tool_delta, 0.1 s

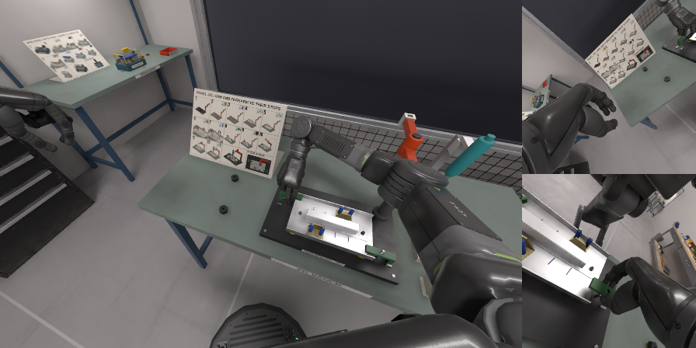R 107 529 396, -3 100 -1, -37 -2 -93, 16, tips 15 30 124, 24 61 125, 6 61 125, -10 43 56, -22 42 51. L -424 246 318, 0 100 0, -44 0 -90, 12, tips 15 -33 125, 24 -60 126, 6 -61 125, -10 -40 66, -22 -39 60. Base. Head -9 47. Camera 616, 0 73 68, 100 0 0

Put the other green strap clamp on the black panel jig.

R499499500499498500485t503527489i498486495m499488494r500500500l500500500 L500500500500500500499t500500500r500500500l500500499 B500500500
